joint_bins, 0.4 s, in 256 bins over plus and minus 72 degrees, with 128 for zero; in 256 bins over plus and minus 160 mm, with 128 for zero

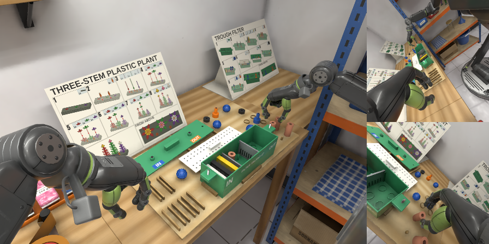R joints -3 59 12 106 63 -68 -3, 436 -440 88, 0 0 -100, 98 18 0, 32, tips 15 23 125, 24 71 125, 7 71 126, -10 41 66, -22 39 59. L joints 86 64 -82 113 116 -68 -44, 388 183 202, -1 0 -100, -1 100 0, 20, tips 15 -30 124, 24 -64 126, 6 -65 126, -10 -40 66, -21 -39 60. Torso joints 459. Base. Camera 110 300 614, 59 -54 -60, -67 -74 0

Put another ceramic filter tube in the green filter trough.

127 125 125 125 126 132 125 88 128 128 128 128 128 128 128 128 128 128 128 128 128 128 128 128 128 128 128 128 128 128 52 128 128 128 128 128 128 128 128 128 128 128 128 128 128 128 128 128 128 128
